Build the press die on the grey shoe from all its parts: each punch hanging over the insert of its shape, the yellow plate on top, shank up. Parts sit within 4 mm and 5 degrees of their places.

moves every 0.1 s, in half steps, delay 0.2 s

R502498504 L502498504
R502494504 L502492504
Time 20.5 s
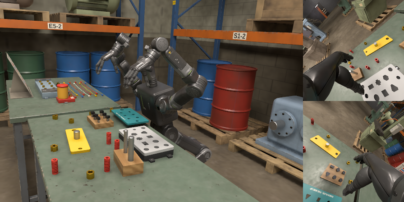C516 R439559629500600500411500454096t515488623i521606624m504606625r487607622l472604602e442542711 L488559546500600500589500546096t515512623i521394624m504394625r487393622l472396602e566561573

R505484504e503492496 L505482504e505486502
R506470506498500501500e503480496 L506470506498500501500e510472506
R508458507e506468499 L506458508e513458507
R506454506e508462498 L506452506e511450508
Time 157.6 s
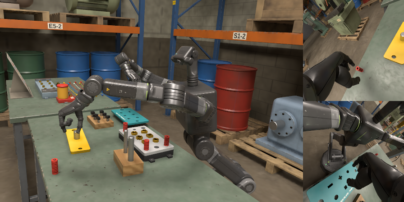C516 R479590654500600500585500447027t515517624i516576626m506543574r490540566l479539560e497578715 L421598483501600501600499503025t515481624i515426626m506457575r490459566l479461560e522557491

L459576479499478503500
L475580486499488503500
L488574495498494501500
L496560497
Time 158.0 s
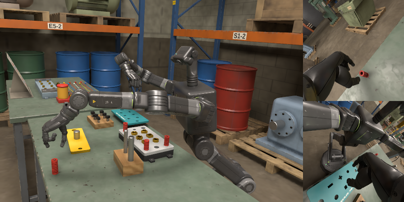C516 R479590654500600500585500447027t515517624i516576626m506543574r490540566l479539560e497578715 L411612478500600501598500519025t515481624i515426626m506457575r490459566l479461560e512565497

L502534499
L503510501
hold
L503498501
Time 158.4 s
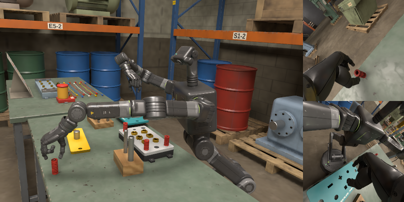C516 R479590653500600500585500447027t515517624i516576626m506543574r490540566l479539560e497578715 L410622478500600500598500521025t515481624i515426626m506457575r490459566l479461560e510572497

L503500501t500496500i499504500
L504508500t500494500i499506500
L507516501i500507500
L507520501t500495500i500508500
L504516500t500496500i500508500
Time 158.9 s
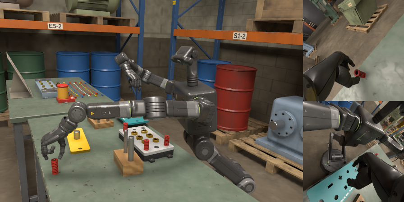C516 R479590654500600500585500447027t515517624i516576626m506543574r490540566l479539560e497578715 L410624478500600500598500521018t515477624i515430626m506457574r490459566l479461560e511572496

L504508500t500496500i500507500
Lt500501500i501508500
Lt500495499i501507498m500500499
Lt501489497i502512496m500500497r500500498l500500498
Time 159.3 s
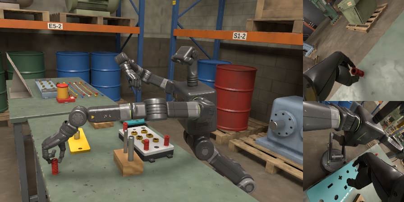C516 R479590654500600500585500447027t515517624i516576626m506543574r490540566l479539560e497578715 L411627478500600500598500521012t515473625i515436627m506457575r490459566l479461560e511573495

Lt502482495i503514494r500500497
Li502513495m500500497l501500497
Lt502483496i502515495m500500497r500500497
L503492501m500500497r500500497l501499498
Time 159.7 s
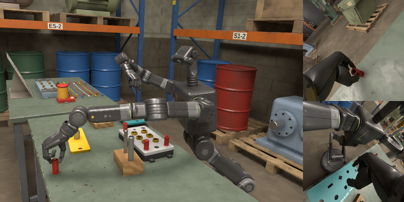C516 R479590653500600500585500447027t515517624i516576626m506543574r490540566l479539560e497578715 L411627478500600500598500521010t515473624i516439626m506457572r490459564l479461558e511573495

L504464503t501485496m500500497l500500498
L506432508501502502500m500500497r500500497l500500498e503466505
L519414522499510503500e520446494
L536416542498520501500m500500497r500499497l500499498
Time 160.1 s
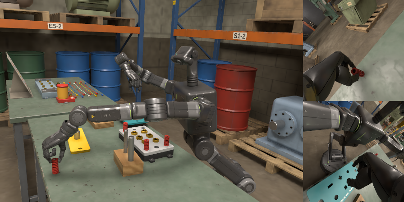C516 R479590653500600500585500447027t515517624i516576626m506543574r490540566l479539560e497578715 L411623478500600500598500521010t515472624i515438626m506456569r490460561l479460555e512570495

L556436566500530500500
L570460585502538499500m500500497r500499498l500499498
L578482594501544497500
L581492600500548500500e556490461
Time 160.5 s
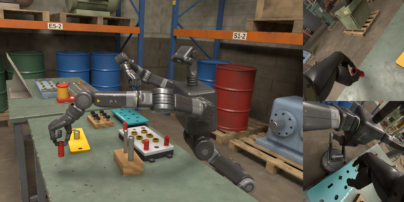C516 R479590654500600500585500447027t515517624i516576626m506543574r490540566l479539560e497578715 L419608488499600500600501504010t515472624i515438626m506456565r490459558l479459553e524559488

L581498600500548500500t501485496m500499498r499499499l500499499e549492469
L582498602502548499500e541496476
L579498601502546499500
L580498602502546499500
